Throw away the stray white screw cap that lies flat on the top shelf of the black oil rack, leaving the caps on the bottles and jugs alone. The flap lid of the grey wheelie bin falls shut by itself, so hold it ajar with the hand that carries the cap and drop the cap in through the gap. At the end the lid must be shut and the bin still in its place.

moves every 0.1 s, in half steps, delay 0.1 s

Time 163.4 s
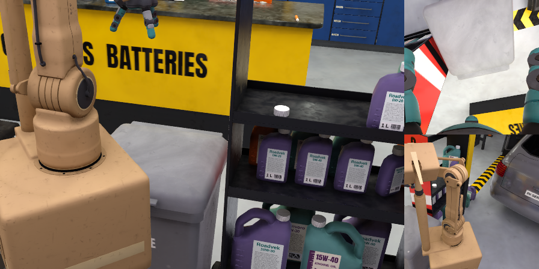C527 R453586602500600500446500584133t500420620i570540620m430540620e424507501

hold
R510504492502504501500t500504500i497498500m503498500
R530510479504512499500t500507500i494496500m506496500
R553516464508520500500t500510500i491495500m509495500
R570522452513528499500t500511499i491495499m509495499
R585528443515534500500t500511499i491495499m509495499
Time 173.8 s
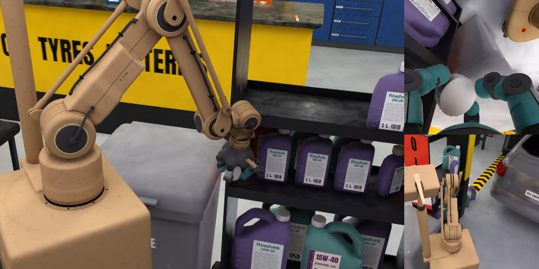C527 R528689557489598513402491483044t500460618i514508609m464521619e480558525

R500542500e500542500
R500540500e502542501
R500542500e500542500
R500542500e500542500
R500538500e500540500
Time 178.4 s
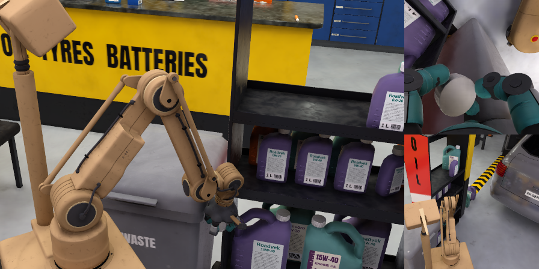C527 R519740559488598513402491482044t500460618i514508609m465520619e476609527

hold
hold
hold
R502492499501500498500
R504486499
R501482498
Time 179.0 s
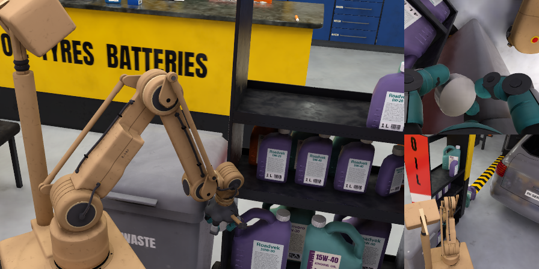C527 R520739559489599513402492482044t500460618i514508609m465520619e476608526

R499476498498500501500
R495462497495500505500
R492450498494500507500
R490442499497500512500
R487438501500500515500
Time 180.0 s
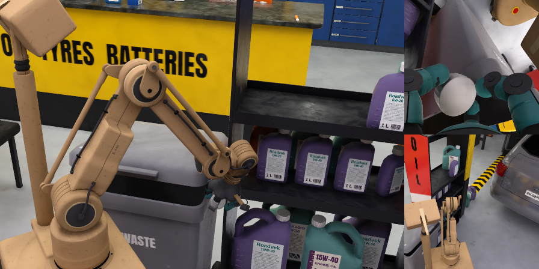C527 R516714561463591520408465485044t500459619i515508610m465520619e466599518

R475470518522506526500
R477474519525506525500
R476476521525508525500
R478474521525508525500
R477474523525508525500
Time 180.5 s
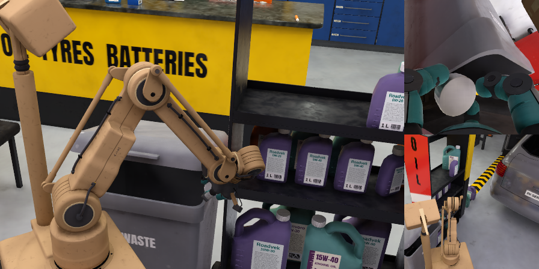C527 R511708565446575539416448483045t500459619i515508610m465520619e469600517

R472474528525510525500
R466474535523510524500
R463470540523510524500
R465470540523510523500
R477478542518508519500
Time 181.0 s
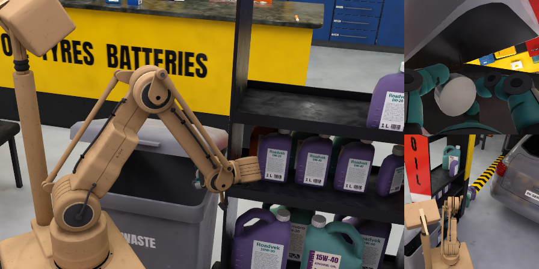C527 R502700575436547560429433476045t500459619i515508610m465520619e472603518

R489488543511506513500
R490498537
R483504527
R480506522498500499500
R480508520
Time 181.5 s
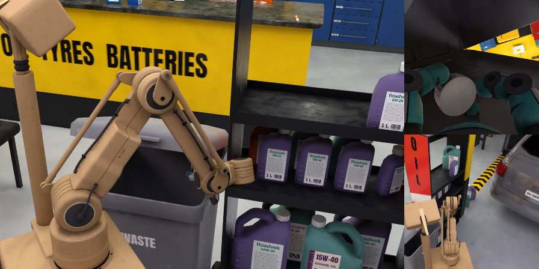C527 R498700584435539565433430475045t500459619i515508610m465520619e474605522

R489504512
hold
hold
R500500500500500500500
hold
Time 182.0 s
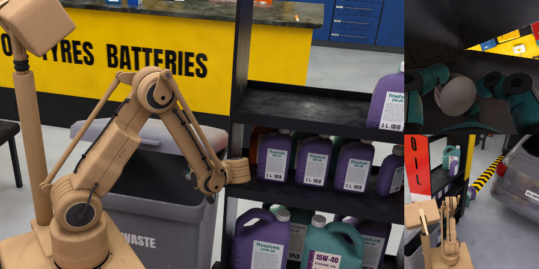C527 R496701586435539565433430475045t500459619i515508610m465520619e473605523

R500498500
hold
Rt500517494m521487488
Rt500507498m510494496
Rt500499500m501500500
Rm500500501
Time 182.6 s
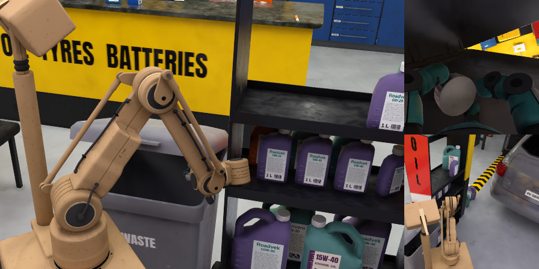C527 R496701586435538565433430475046t500458619i515508610m465520619e474605523

Ri501501501m500500499
Rt500500499i502501501m500500499
Rt500499500i503502501m499500500
Rt500494500i509505504m496502500
Rt500489500i519511507m492505500
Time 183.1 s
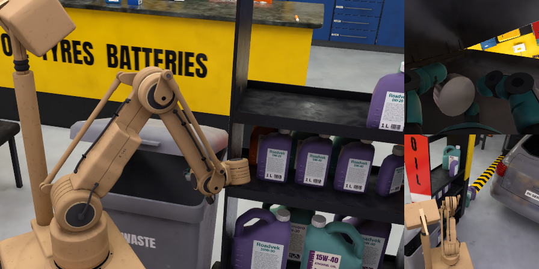C527 R496701586435538565433430475052t500455619i518510611m462522620e474605523

Rt500486500i525515508m489506500
Rt500490500i524514506
Rt500496501i517510503m492505500
Ri511506500m493504499
Rt500502500i506503500m493504499
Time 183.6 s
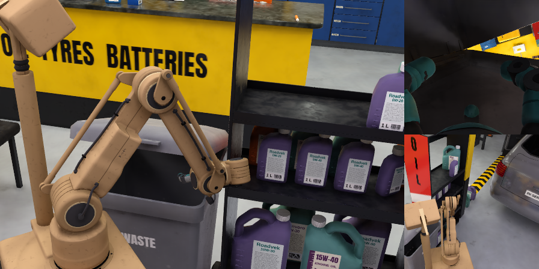C527 R496701586435539565433430475086t500443620i543525620m455526620e474605523

R502498499t500502500m493504499
R514508485490494491500m493504499
R533520469480490482500
R543522462477488477500m498501499
R552518460476488479500m503499500
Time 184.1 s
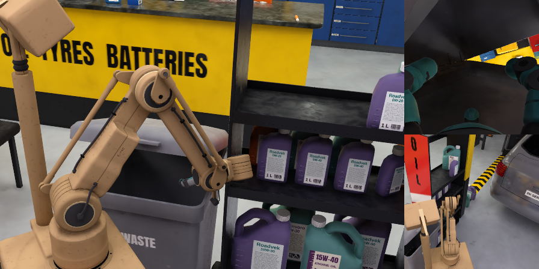C527 R501705581437554556426436478093t500445620i547527620m448530619e472604522

R530514454480490480500
R507512448484492481500m504498501
R510514445482492481500
R527522451481492478500
R538524458480490474500m501499500
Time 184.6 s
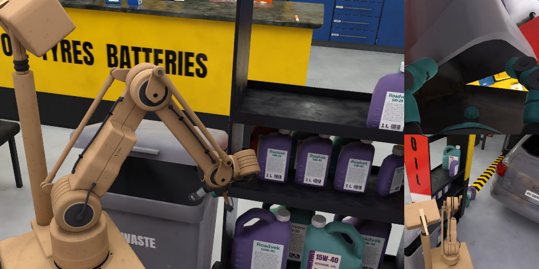C527 R506709569443571542418445482090t500445620i547527620m452528620e470602519

R540522459478490472500
R536520464478492472500
R533518469478492472500
R527516476476492471500m498501500
R521518483476492471500
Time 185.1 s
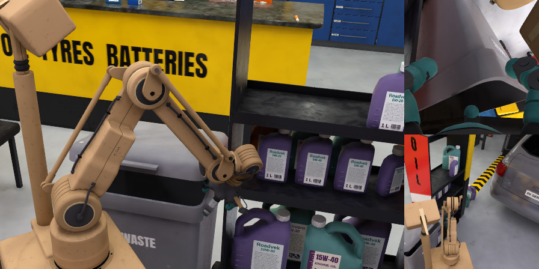C527 R517716559462590520408465485088t500445620i547527620m455526620e467600518

R518520488481494470500m497502500
R515522489482494473500m496502499
R510528492486494476500
R507536496493496480500m496502499
R505538497496498483500
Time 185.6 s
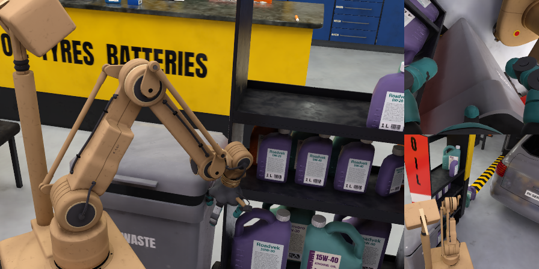C527 R521723556482598505403483484088t500445620i547527620m454527620e466600520

R502534499498498485500m496503499
R502526501499498487500
R500520500498498491500m495503499
R499516502498498493500
R499516502500498494500
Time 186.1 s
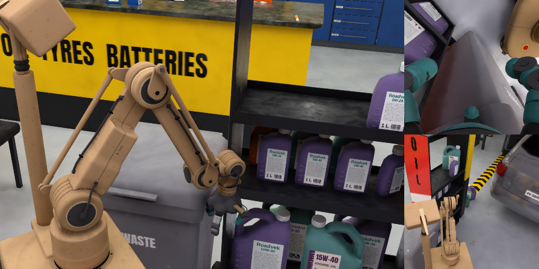C527 R522732556494600502402494484089t500445620i547527620m453527619e470603524

R499512502502498494500
R498508501502500494500
R498506501501500496500
R498504501501498498500
R498506501501498498500
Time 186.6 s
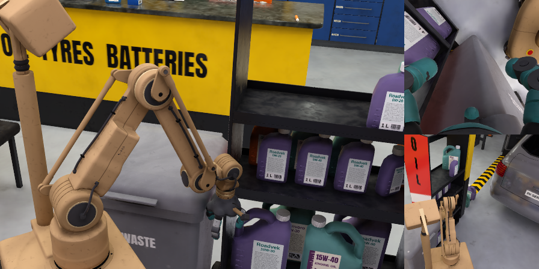C527 R523735556498600502401498484091t500445620i547527620m451528619e471604526

R498508501
R498510501
R500510500m499500500
R502506499m502499501
Rm503498501
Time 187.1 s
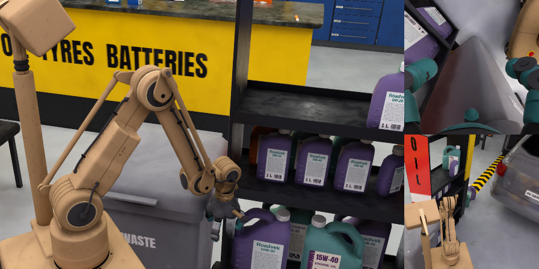C527 R523737556498600502401499483092t500445620i547527620m449529619e472606527

R500500500
hold
hold
R509496496
R523492491500502500500t500499500i501501500m499500500
R536482480500506500500t500495500i504503500m496502500
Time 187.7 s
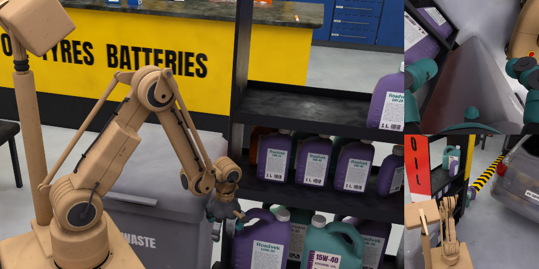C527 R524737555498600502401499483090t500445620i547527620m452528620e473606526

R545470470500508500500t500492500i507504500m493504500
R548450459500510500500t500489500i510506500m491505500
R548432450500514500500t500489500i511506500m490506500
R542418449498516499500
R532412455498516499500
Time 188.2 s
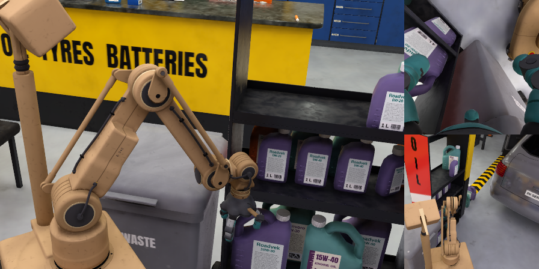C527 R536724545498600502400498493114t500433620i558533620m442533620e468600516

R522406462500516500500
R516402469500514500500
R512410478501514498500
R505424489499512498500
R502444494498508499500
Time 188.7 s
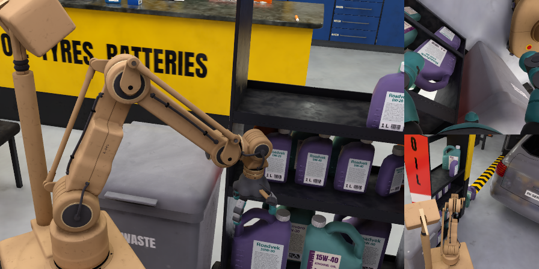C527 R541700537498600502400498507120t500430620i561535620m439535620e455592509

R501460498500506500500
R500478500
R500492500
R500498500
hold
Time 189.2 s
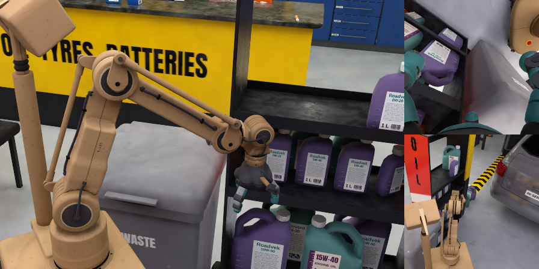C527 R542692536499600502401498510120t500430620i561535620m439535620e452591508

hold
hold
hold
hold
hold
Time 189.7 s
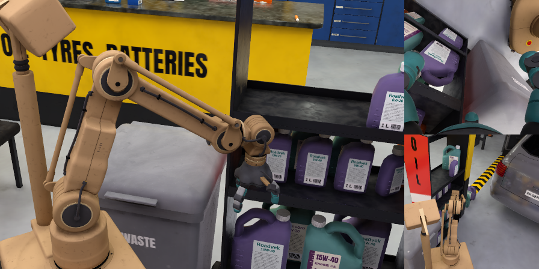C527 R542692536499600502401498510120t500430620i561535620m439535620e452591508

hold
hold
hold
hold
hold
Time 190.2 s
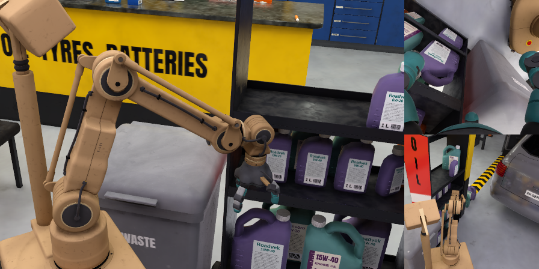C527 R542692536499600502401498510120t500430620i561535620m439535620e452591508

done
